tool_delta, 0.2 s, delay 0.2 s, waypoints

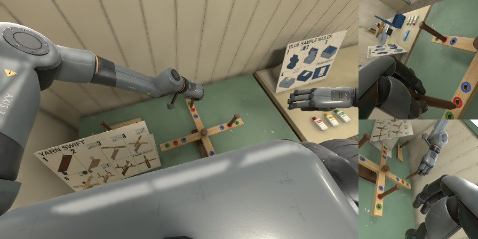R 459 470 281, -11 94 33, -97 -18 17, 38, tips 17 20 123, 26 74 125, 6 74 124, -15 74 121. L 68 576 398, 1 94 35, -100 2 -2, 9, tips 17 -35 123, 25 -60 124, 6 -61 125, -13 -55 121. Base. Head -14 64. Camera 791, 0 90 44, 100 0 0

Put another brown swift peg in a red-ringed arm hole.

R500500500500500500501t500500500i500501500r500500500 L504485507502500496491t503485495i499508497m500508496r500500500 B500500500 E500497
